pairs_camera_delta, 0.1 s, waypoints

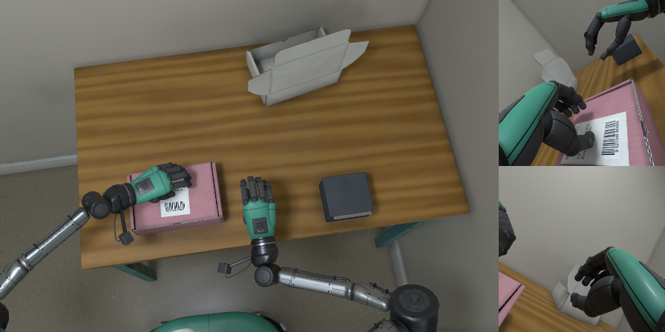R -6 56 1204, -14 -64 75, -9 -75 -66, 19, tips 15 29 124, 22 64 126, 4 64 125, -13 65 121, -27 66 109. L -185 61 1254, 42 7 90, -78 53 33, 40, tips 15 -22 123, 21 -76 125, 4 -77 125, -12 -78 122, -28 -79 109. Base. Camera 2111, 0 -31 -95

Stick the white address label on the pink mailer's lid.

R: position x=+2 y=-3 z=+1 rotation rx=+0.1 ry=+0.1 rz=+0.1 grip=+1 thumb thumb_x=+0 thumb_y=-1 thumb_z=+0 index index_x=+0 index_y=+0 index_z=+0 middle middle_x=+0 middle_y=-1 middle_z=+0 ring ring_x=+0 ring_y=+0 ring_z=+0 little little_x=-1 little_y=+0 little_z=+0 | L: position x=+2 y=-2 z=-6 rotation rx=-0.1 ry=+0.5 rz=+0.6 grip=+6 thumb thumb_x=+0 thumb_y=+5 thumb_z=+1 index index_x=+0 index_y=+0 index_z=+1 middle middle_x=+0 middle_y=+0 middle_z=+0 ring ring_x=+0 ring_y=+1 ring_z=+0 little little_x=+1 little_y=+0 little_z=+0 | base forward=+0 left=+0 turn_left=+0.0
